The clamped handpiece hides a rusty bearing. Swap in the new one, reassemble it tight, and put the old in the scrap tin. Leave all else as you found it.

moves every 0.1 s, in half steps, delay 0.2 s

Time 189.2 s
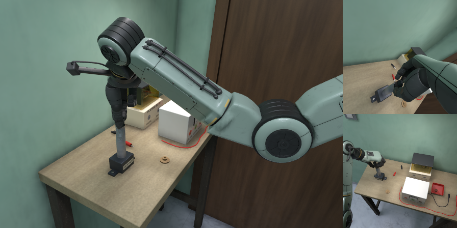C527 R468581394500600500477500597023t519535648i531577650m508578649r487548574e555557348

R501500501500422500500
R501500501499422501500
R501500501497422500500
R500500503497422500500
R499500501499422501500
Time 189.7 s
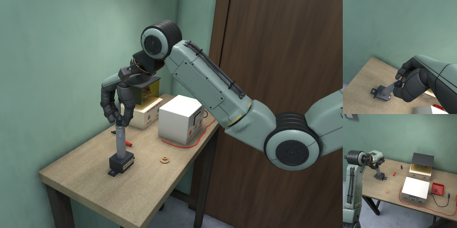C527 R469581394500600501416499555024t520535648i531577650m508577649r487549579e566566354

R499500501499422501500
R500500503499422499500
R500500503499420499500
R499498501497422500500
R500498500496428499500
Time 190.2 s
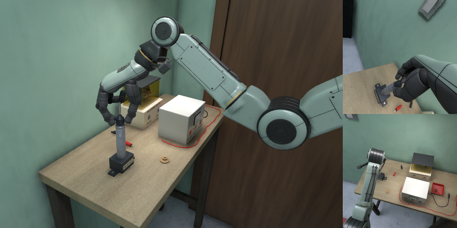C527 R469581395500600502400500490024t520535648i531577650m508577649r487549579e566562365

R501498501499434499500
R500498500499438499500
R500498500499450499500
R500498500500462500500
R500500500500468500500
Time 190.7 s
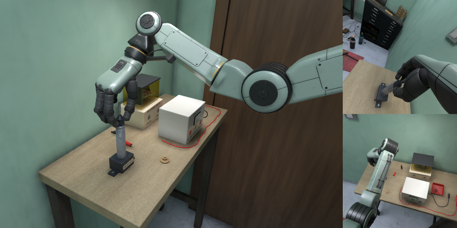C527 R468581395500600500432500426024t520534648i531577650m508577649r487549579e557545376

R500498500500468500500
R500498500500468500500
R500500500500470500500
R500500500500480500500
R500498500500492500500
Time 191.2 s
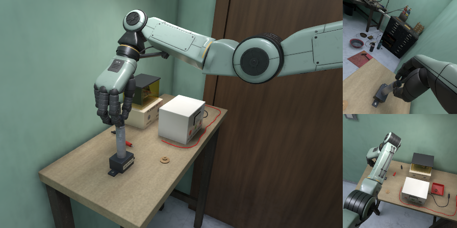C527 R468581395499600500459500409024t520534648i531577650m508577649r487549579e550530380

hold
hold
R500500500500502500500t500499500
R500500500500504500500t500503500i500496500m500497500
R500500500500506500500i500495500m500496500
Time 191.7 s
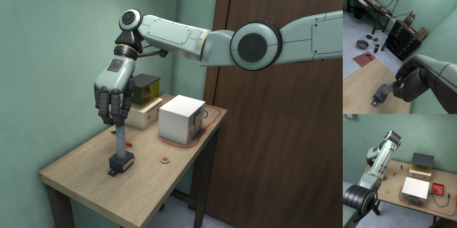C527 R468581395499600500465500406024t520534648i531577650m508577649r487549579e548523381

R500500500500508500500i500495500
R500500500500512500500t500503500i500495500m500496500
R500500500500518500500t500498501i500499500m500496501
R500502500500528500500t500498500m500496500
R501500499500538500500m500495500
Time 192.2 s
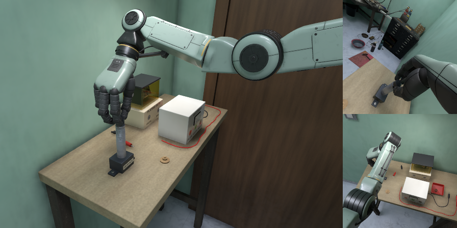C527 R468580395499600500457500410017t520537648i531573650m508572649r487549579e550528380

R501500499500544500500m500495500
R501502501500546500500t500502500i499499500m500500499
R501502501500552500500t501509499i499495499m500497498r500500499
R501502501500562500500t501515496i499492497m500494496r500500496
R501500499500570500500t502518495i499491497m500491496
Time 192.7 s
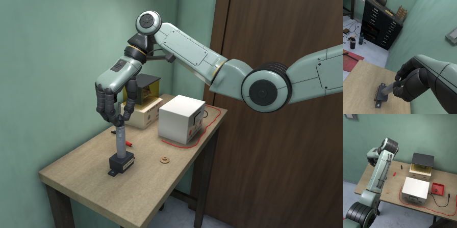C527 R468580395500600500429500430017t519535648i531573650m508569651r487549579e557545376

R500500497500576500500r500500496
R500500497500578500500i498491497m499490496r500500497
R500500497500578500500t503517495m499491496r500500497
R500500497500578500500r500501497
R499500496500578500500r500501497
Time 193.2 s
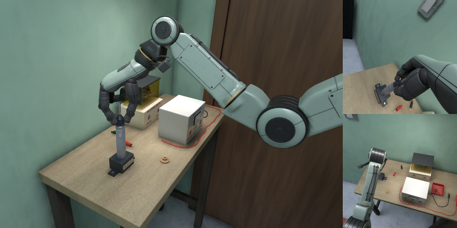C527 R469581395500600500400500497013t518538648i531571650m508569650r487549574e566561366

R499500496501578499500
R499500496501578499500r500501497
R497500494501578499500
R497500494501580499500
R497500494501582499500t504517495r500501498
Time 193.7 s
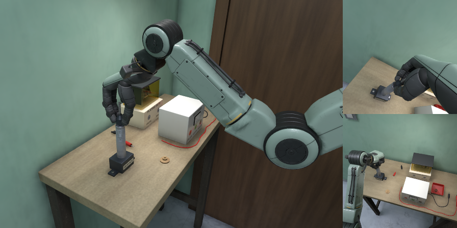C527 R469581395499600499421500561013t519538648i531571650m508569649r487550570e566566355

R496500496501580499500
R494500494501580499500
R494500494500576497500
R493500496500568497500
R494500497500564497500
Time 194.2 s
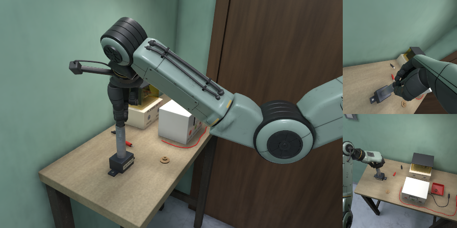C527 R469581395499600500486500599013t518538648i531571650m508569649r487551567e555557348

R494498497500554500500
R493500499500540500500
R493500499499532499500
R493500499499530499500
R493500499499530499500
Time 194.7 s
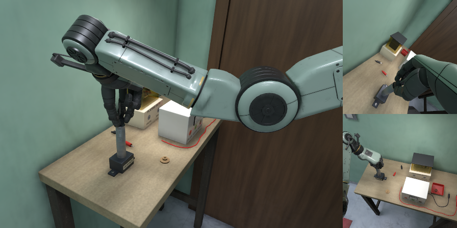C527 R469581395499600501540500592013t518538648i531571650m508569650r487551567e544541348

R493500499499530499500
R493500499497526500500t506517495
hold
R493498499500502500500
hold
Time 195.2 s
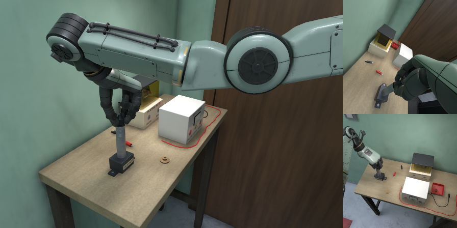C527 R469581395500600500564500577013t518539648i531571650m508569650r487551567e536525350

hold
R494500500499496501500t503509498i499494499m500495498
R497500500499494501500t500501500i500499500m500499500
R496500499499488499500t500499500i500501500m500501500
R494500500499482499500
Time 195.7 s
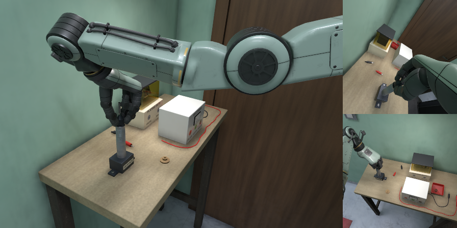C527 R469581395499600501565500576013t519538648i531572650m508570650r487551567e536525350

R496500499499470499500t500499499i500501499m500501499
R499500499499460499500t500499500
R501500499500456500500t500496500i500503500m500502499
R501500499500456500500t500497500m500503499
R500502500501452499500t500499500m500503500
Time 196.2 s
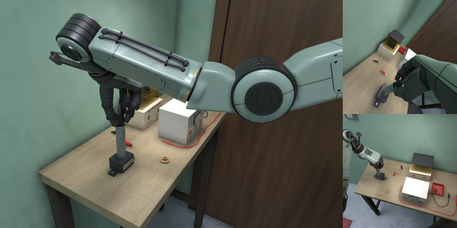C527 R469581395500600500543500590018t518536648i531574650m508573650r487551567e541537348

R500502500500442500500i500501500
R500502500500434500500i500501500r500500501
R501500501500426500500t501501500i500501500m500502500r500499504
R501500501500422500500t501500500i500501500r500499506
R501500501500420500500r500499506
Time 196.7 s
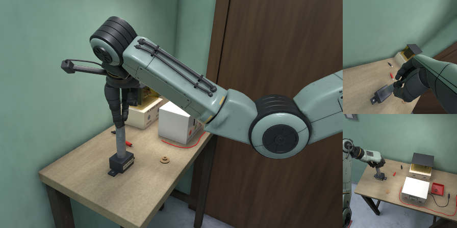C527 R468581394500600500489500599022t518535648i531576650m508576650r487551568e553554347

R501500501500418500500r500499507
R501500501499418501500r500499506
R501502501499420501500r500499505
R500502503499422501500
R499500501499422501500
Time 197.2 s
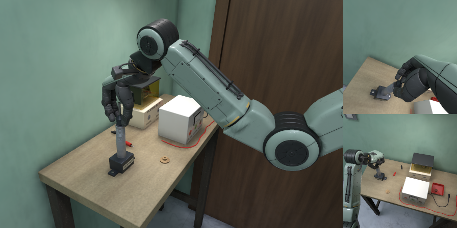C527 R469581395500600501422500563023t519535648i531577650m508577649r487549578e565565353

R499500501499422499500
R499500501499422499500
R500500503497420500500
R500500503497420500500
R499500501497424500500
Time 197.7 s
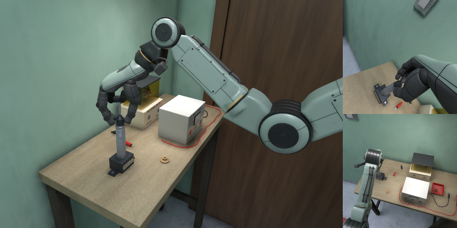C527 R469581395500600502400500493024t519535648i531577650m508577649r487549579e567563364

R500500500499430499500
R500500500499436499500
R500498500499442499500
R500498500499454499500
R500498500499464499500
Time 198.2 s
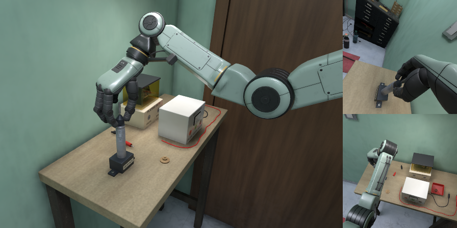C527 R468581395499600501427500432024t519535648i531577650m508577649r487549579e559548375

R501500499500468500500
R500500500500468500500
R500500500500470500500
R500498500500472500500
R500498500500482500500
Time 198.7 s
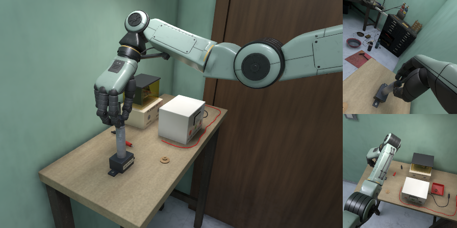C527 R468581395499600500455500411024t519535648i531577650m508577649r487549579e551532379

hold
R500500500
hold
Ri500498500m500499500
R500500500500502500500t500503500i500495500m500496500
R500500500500504500500
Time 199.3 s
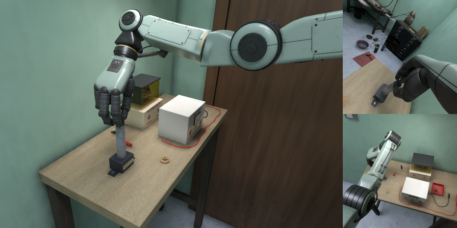C527 R468581395499600500465500406024t519535648i531577650m508577649r487549579e548523381

R500500500500506500500t500503500i500495500m500496500
R500500500500508500500t500503501i500499500m500496501
R500500500500512500500t500498500m500496500
R500500500500518500500t500498500m500495500
R500502500500528500500m500494500
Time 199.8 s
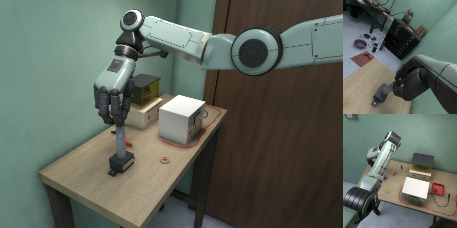C527 R468581395499600500462500408017t519537648i531573650m508573650r487549579e549527380

R501500501500538500500m500498500
R503500500500542500500t501507499i499496499m500498499r500500499
R503502500500544500500t501514497i499492498m500495497r500500496
R501502501500550500500t502519495i498491497m499492495
R501500501500560500500t502517495m499491495r500500496
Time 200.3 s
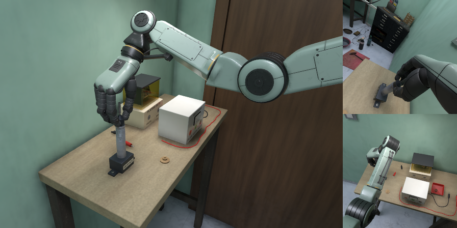C527 R468581395500600501439500421017t519535649i531573650m508569651r487549579e556542377

R501500499500568500500t502517495i498490497m499490495r500500497
R501500499500574500500m500491496r500500497
R501500499500578500500r500501497
R501500499500578500500t503517495r500501497
R500500497500576500500
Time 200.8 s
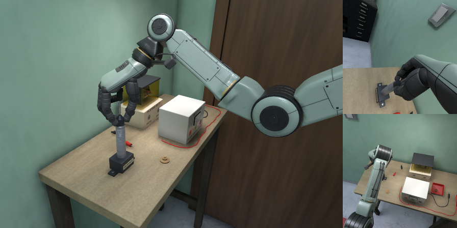C527 R469581395500600500404500473012t518538648i531571650m508568649r487549573e564558369

R500502497500576500500r500501497
R500500497501578499500
R499500496501578499500
R499502496501578499500r500501498
R499500496501580499500
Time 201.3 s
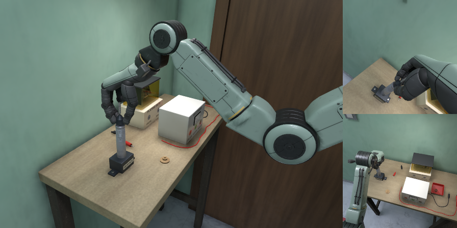C527 R469581395499600499411500546012t518538648i531571650m508569650r487551569e567566357

R497500494501580499500
R496502496501582499500
R496500496500582497500
R496500496500578497500
R496500496500570497500
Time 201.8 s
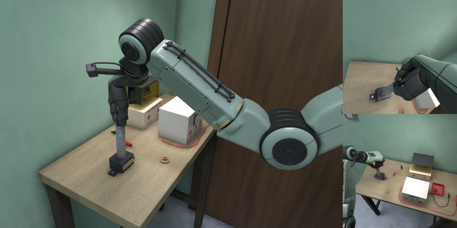C527 R469581395498600500468500595012t518538648i531571650m508569650r487551567e559561349

R494500497500566497500t505517495m499492497
R494500497500558497500
R494500497500544500500
R494500497499534499500
R494500497499530499500
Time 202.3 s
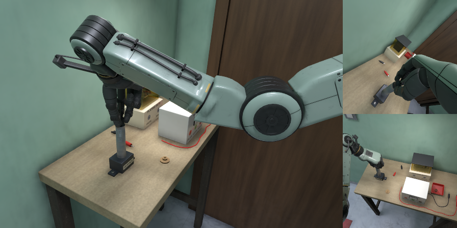C527 R469581395499600500529500596012t518538648i531571650m508569650r487551567e545544348

R494502500499530499500
R494500500499532499500
R496500499499526499500
hold
hold
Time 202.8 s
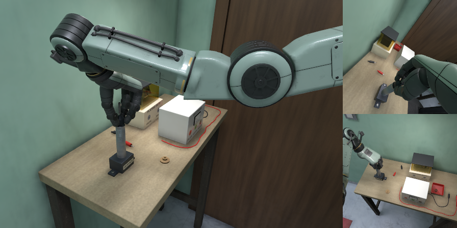C527 R469581395500600501559500581012t518539648i531571650m508569650r487551567e538528350

hold
R499502501500500500500
Rt506517495i498490496
R497500500
hold
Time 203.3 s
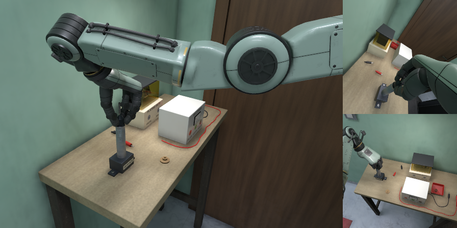C527 R469581395500600501566499575012t518539648i531571650m508569650r487551567e536525350

Rt505515496i499491497m500493497
R497500500499498499500t502506499i500496499m500497499
R494500500497494500500t500499500i500501500m500501500
R494500500497488500500
R494502500500484500500t500499500
R497502500500474500500t500499500i500501500m500500499
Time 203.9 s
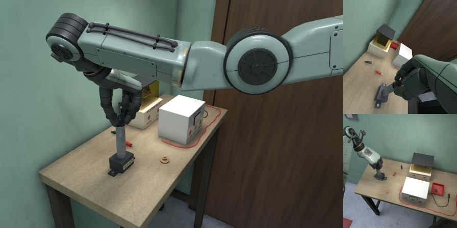C527 R469581395500600501565500576013t518538648i531572650m508569650r487551567e537525350

R499502499499462499500t500498500i500502500m500501500
R500500497499458499500t501495500i500504500m500504500
R501500499500456500500t500496500m500504500
R500500500501454499500t500499500m500503499
R500502500501444499500t500502500i500501500r500500501
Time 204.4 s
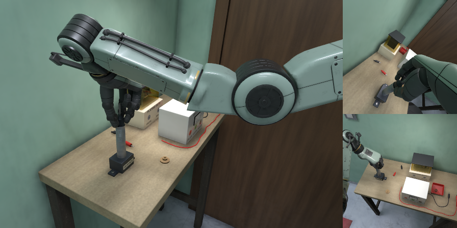C527 R469581395500600500542500591020t518535648i531575650m508573651r487551567e543540348

R500502500500434500500t501502500i500501500m500503500r500498506
R503502500500430500500r500497507
R501500501500424500500r500497508
R501500501500420500500r500499506
R501500501499420501500r500500505
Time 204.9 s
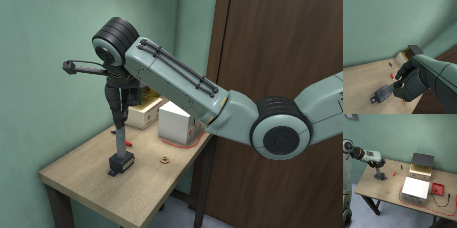C527 R469581394500600500486500599024t519534648i531577650m508577650r487549572e555557347

R501500501499422501500
R501502501500422500500r500500502
R500502503500422500500
R499500501497422500500
R499500501497422500500
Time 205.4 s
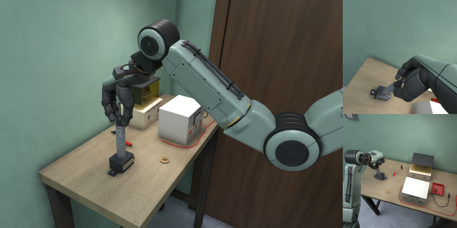C527 R469581395500600501421499562024t519534648i531578650m508578650r487548579e566566354

R499500501497422500500
R501502501497422500500
R501500501497422500500
R499500501497422500500
R499500501499426499500
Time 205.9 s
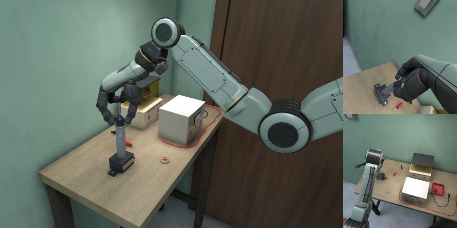C527 R469581395500600501400500491024t519534648i531578650m508578650r487548580e566562365

R500500500499434499500
R500498500499438499500
R500498500499448499500
R500498500499460499500
R500500500500468500500
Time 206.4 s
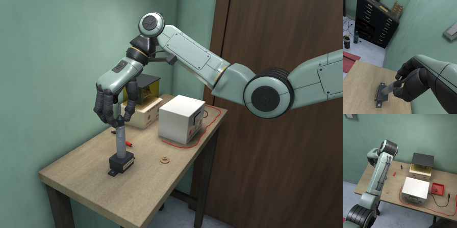C527 R468581395499600501428500431024t519534648i531578650m508578650r487548580e558546376

R500498500500470500500
R500498500500470500500
R500498500500470500500
R500500500500476500500
hold
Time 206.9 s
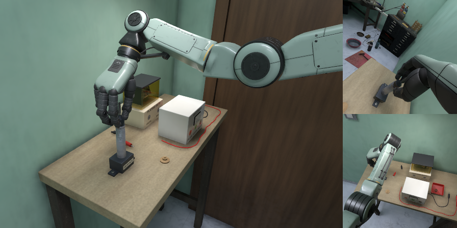C527 R468581395500600500455500411024t519534648i531578650m508578650r487548580e551531380

hold
hold
R500500500500502500500t500503500i500496500m500496500
R500500500500504500500t500505500i500495500m500495500
R500500500500506500500i500494500m500495500
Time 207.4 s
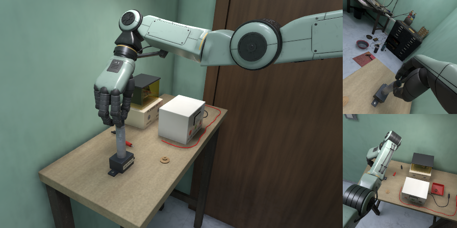C527 R468581395499600500465500406024t519534648i531578650m508578650r487548580e548523381

R500500500500508500500t500504500i500494500m500494500
R500500500500512500500t500499500i500499500m500495500
R500500500500518500500m500494500
R500502500500528500500m500494500
R501500501500538500500t501505499i499495499m500498499
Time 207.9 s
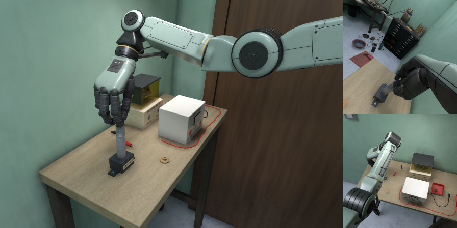C527 R468581395500600500458500409015t519537649i531573651m508570650r487548580e550528380

R503500500500542500500t502511497i499492498m500497497r500500498
R503500500500544500500t502517495i498490497m500494495r500500496
R503500500500550500500t503519494i498490496m500491495
R501500499500560500500r500500496
R501500499500566500500t504517495i498490497r500500497
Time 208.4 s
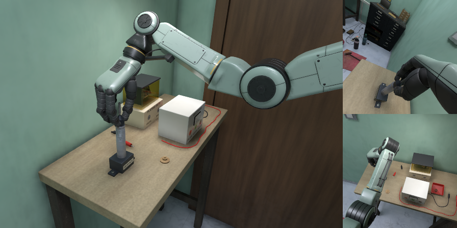C527 R468581395500600500430500429013t518538648i531571650m508569650r487548578e557545376

R501500499500570500500r500500497
R501500499500576500500r500501497
R501500499500578500500
R501500496500578500500r500501497
R501500496503578500500
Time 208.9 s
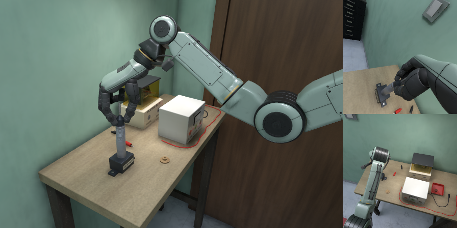C527 R469581395500600500402500478012t518539648i531571650m509569649r487548573e566561367

R500500497501578499500t505518495r500501497
R499500496501578499500
R499500496501578499500
R499500496501578499500r500502499
R497500494501580499500
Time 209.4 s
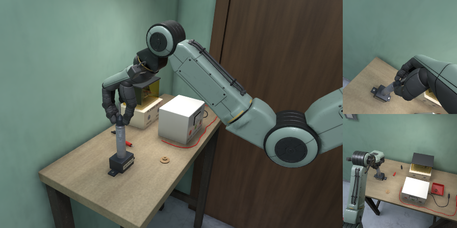C527 R469581395499600499418500557012t518539648i531571650m509568649r487550568e567566355

R496500496501582499500
R496500496501582499500
R496500496500578497500
R494500497500570497500
R494500497500564497500
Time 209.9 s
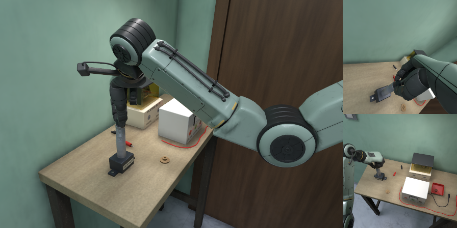C527 R469581395498600500482500598012t518539648i531571650m509568649r487552567e557559348

R494500497501558499500
R494500497501546499500
R493500499499536499500
R493500499499532499500t506518495m499492497
R493500499499532499500
